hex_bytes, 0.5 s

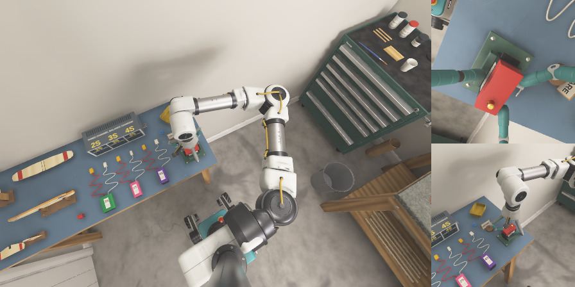R -118 857 300, -3 100 8, -46 -8 88, 49, tips 0 -34 184, 25 15 167, -25 15 167. Camera 892, 0 93 36, 100 0 0

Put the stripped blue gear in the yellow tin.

8108346C97E8815810BC180083477280C7FE801800800800
